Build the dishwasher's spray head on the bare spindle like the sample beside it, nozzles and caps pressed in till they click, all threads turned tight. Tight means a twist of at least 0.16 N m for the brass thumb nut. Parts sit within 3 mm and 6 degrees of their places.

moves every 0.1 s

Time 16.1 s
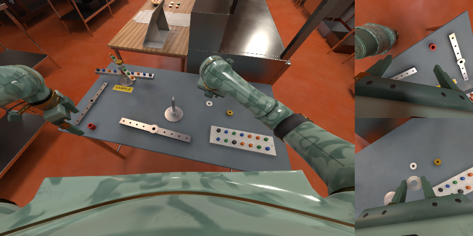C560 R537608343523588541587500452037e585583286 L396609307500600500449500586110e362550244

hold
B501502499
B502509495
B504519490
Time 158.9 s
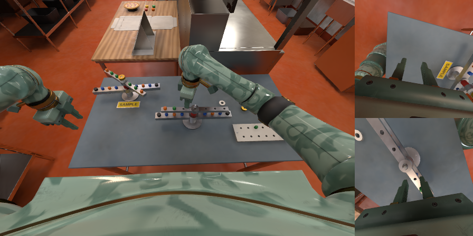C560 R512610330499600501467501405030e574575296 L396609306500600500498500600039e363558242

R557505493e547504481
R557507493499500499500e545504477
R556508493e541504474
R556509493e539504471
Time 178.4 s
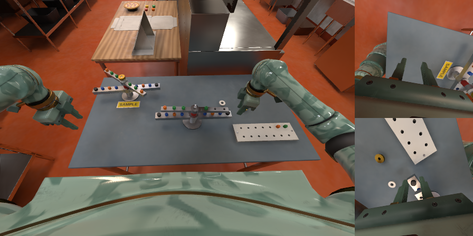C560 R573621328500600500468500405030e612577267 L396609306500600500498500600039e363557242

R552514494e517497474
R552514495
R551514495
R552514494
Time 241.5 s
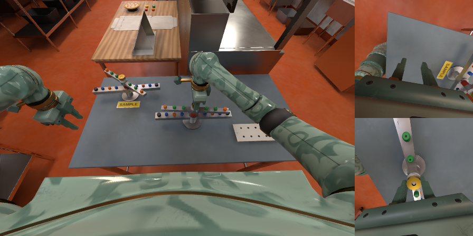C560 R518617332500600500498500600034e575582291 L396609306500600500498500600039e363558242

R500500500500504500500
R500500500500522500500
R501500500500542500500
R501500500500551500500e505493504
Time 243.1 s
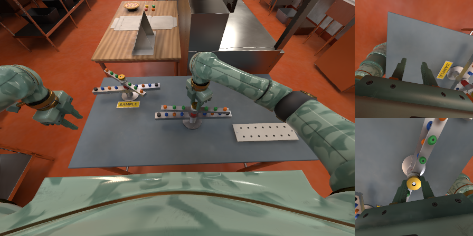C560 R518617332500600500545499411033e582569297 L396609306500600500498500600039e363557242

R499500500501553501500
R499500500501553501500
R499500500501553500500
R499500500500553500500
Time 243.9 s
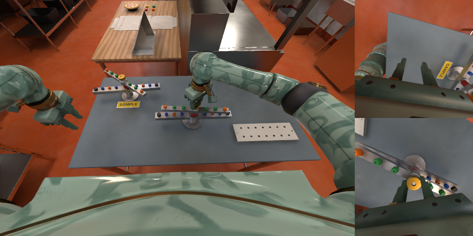C560 R519617332500600499419500442033e583564299 L396609306500600500498500600039e363557242

R499499500501526500500
R499499501500526500500
R499499501500526500500
R499499501501526500500
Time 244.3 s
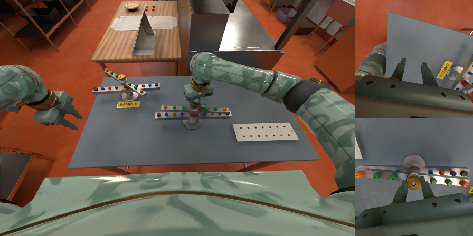C560 R518617332500600499403500477033e584562300 L396609306500600500498500600039e363557242

R499499501501525500500e500499500
R499499501500516500500
hold
hold
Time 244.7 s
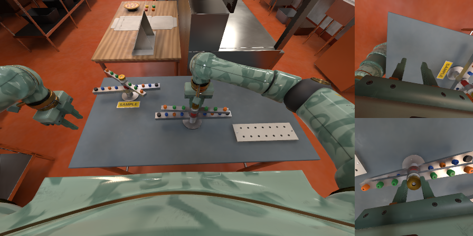C560 R518617332500600499400500501033e584562300 L396609306500600500498500600039e363558242

hold
hold
R499499501501505500500
R499499501501511500500
R499499501500513500500
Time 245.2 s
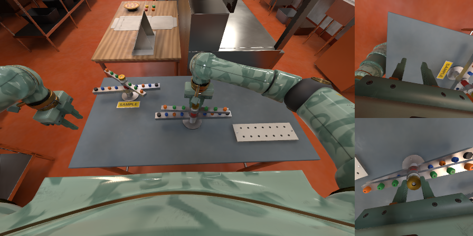C560 R518617332500600500400500509033e584561300 L396609306500600500498500600039e363558242

R499499501500514500500
R499499501501514500500
R499499501501513500500
R499499501500508500500
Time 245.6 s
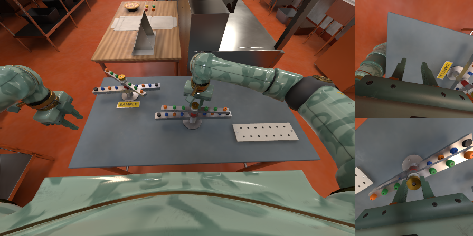C560 R518617332500600500404500529033e584560300 L396609306500600500498500600039e363558242

hold
hold
hold
hold
R499499501500505500500
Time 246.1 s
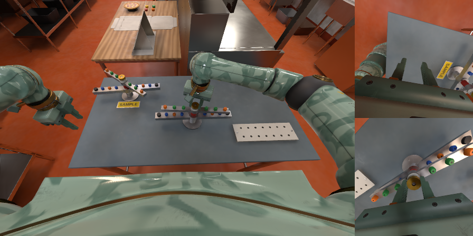C560 R518617332500600500406500533033e584560301 L396609306500600500498500600039e363558242

R499499501501510500500
R499499501501512500500
R499499501500512500500
R499499501500508500500
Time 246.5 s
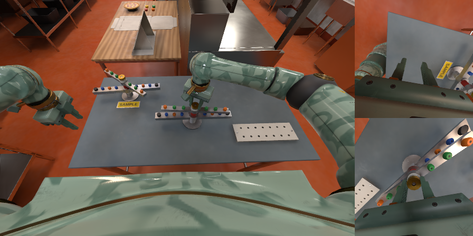C560 R518617332500600500412500548033e584559301 L396609306500600500498500600039e363558242

hold
hold
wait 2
R499499501500506500500
R499499501500512500500
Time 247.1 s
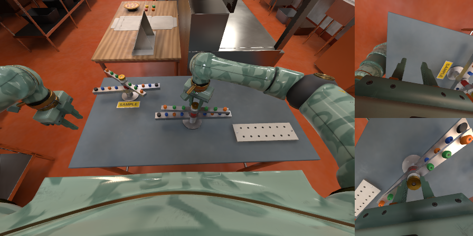C560 R518618332500600500415500552033e584559301 L396609306500600500498500600039e363558242

R499499501500509500500
hold
hold
R499499501500501500500
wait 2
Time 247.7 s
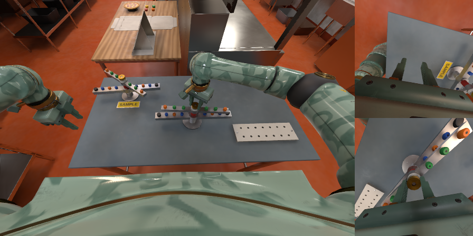C560 R518618332500600500419500559033e584558301 L396609306500600500498500600039e363558242

R499499501500504500500
R499499501500508500500
hold
hold
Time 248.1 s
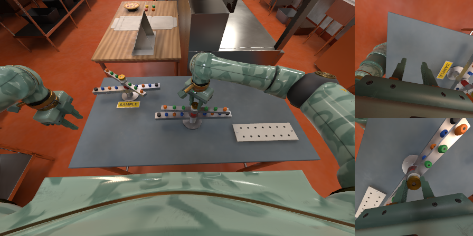C560 R518618332500600500423500564033e584558301 L396609306500600500498500600039e363558242

hold
hold
hold
R500500500500500500500
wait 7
R500500500500500500519
hold
hold
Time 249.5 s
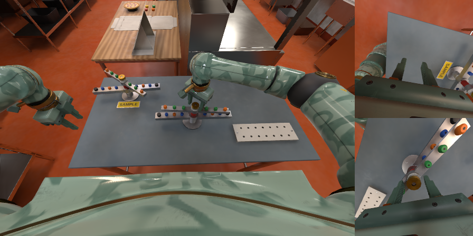C560 R519618332500600500423500564052e584558301 L396609306500600500498500600039e363558242

hold
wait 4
R500489500
R502479499501501500500
R516474495
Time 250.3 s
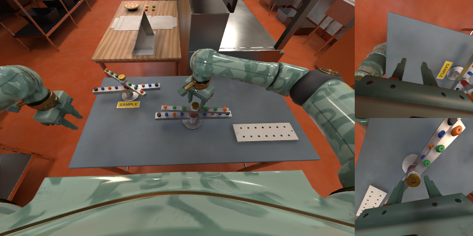C560 R519613332500600500423500564052e585555302 L396609306500600500498500600039e363558242

R533476490
R546484487
R551492486
R552497485
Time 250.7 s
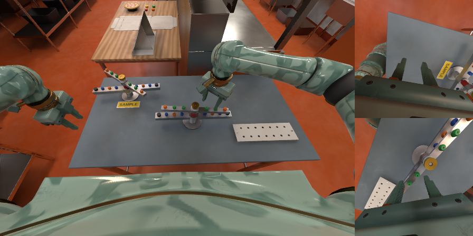C560 R536606327500600501424499565052e601550295 L396609306500600500498500600039e363558242

R553500485
R553501484e539499463
R553502484
R554503485
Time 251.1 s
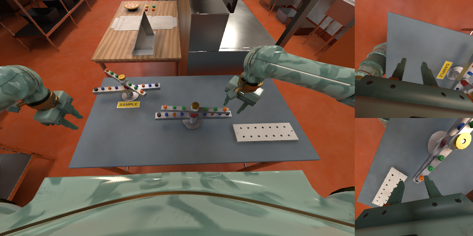C560 R558606321500600501424499565052e618549279 L396609306500600500498500600039e363558242

R553503485
R552503485
R552503485499499499500
R550503486
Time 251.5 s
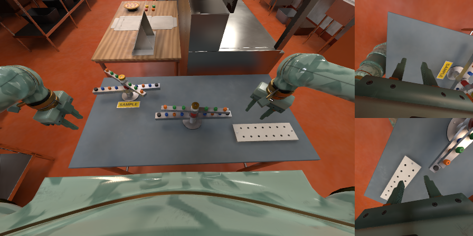C560 R581608314500600500423500564052e630545261 L396609306500600500498500600039e363558242

R544503487
R532502491
R519502494
R509501497
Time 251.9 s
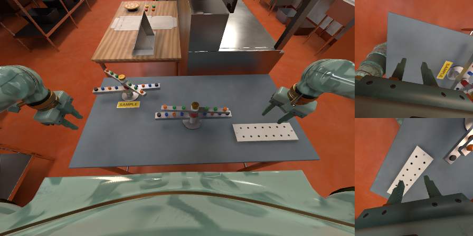C560 R595609310500600500423500564052e633541250 L396609306500600500498500600039e363558242

R503500499
hold
hold
hold
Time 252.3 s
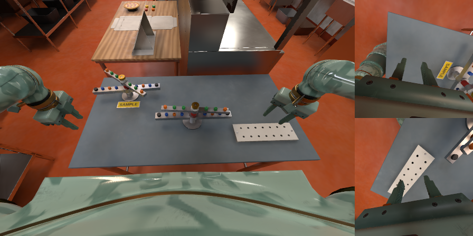C560 R596609310500600500423500564052e634540249 L396609306500600500498500600039e363558242

hold
hold
hold
hold
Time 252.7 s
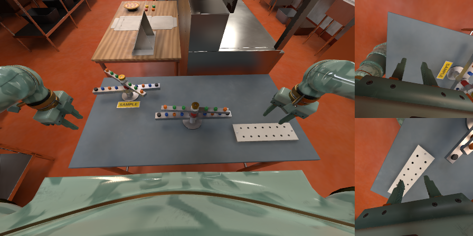C560 R596609310500600500423500564052e634540250 L396609306500600500498500600039e363558242

done
